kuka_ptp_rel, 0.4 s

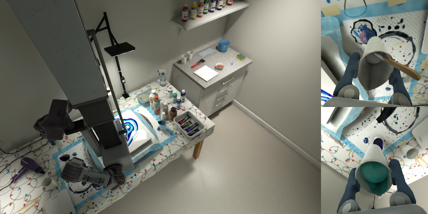R joints 160 13 26 94 51 -64 -14, 390 -212 362, 0 0 -100, 21 98 0, 56. L joints 143 -4 49 127 27 -22 -65, 261 40 162, 1 0 -100, 99 -15 1, 53. Torso joints 537. Base. Camera -115 663 1452, -20 -61 -76, -94 35 -3

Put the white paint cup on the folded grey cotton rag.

R: GRIP(51.5)
L: PTP_REL {A1 8.95, A2 7.34, A3 2.90, A4 -1.79, A5 2.77, A6 -13.39, A7 9.42}
L: GRIP(49.4)
